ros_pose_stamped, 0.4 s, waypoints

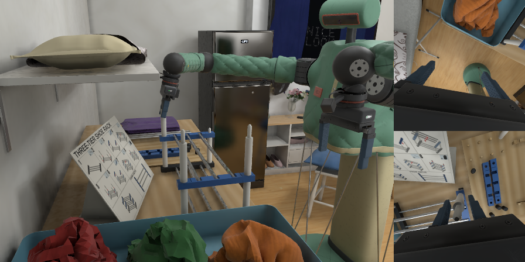R 837 -124 264, 25 -2 -97, -6 -100 1, 42. L 529 562 305, 0 0 -100, 13 -99 0, 110. Base. Camera 1060 1151 590, -27 -92 -30, -96 28 -1
right_pose: {position: {x: 0.8371, y: -0.1241, z: 0.2641}, orientation: {x: 0.992, y: -0.028, z: 0.126, w: 0.007}}
right_gripper: {position: 0.0424}
left_pose: {position: {x: 0.5292, y: 0.5623, z: 0.3053}, orientation: {x: 0.998, y: 0.063, z: -0.001, w: 0.001}}
left_gripper: {position: 0.1100}
base: {forward: 0.0000, left: 0.0000, turn_left: 0.000}

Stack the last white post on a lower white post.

right_pose: {position: {x: 0.8362, y: -0.1237, z: 0.2739}, orientation: {x: 0.992, y: -0.026, z: 0.124, w: 0.005}}
left_pose: {position: {x: 0.5286, y: 0.5626, z: 0.3053}, orientation: {x: 0.998, y: 0.063, z: -0.001, w: 0.001}}
base: {forward: 0.0000, left: 0.0005, turn_left: 0.000}
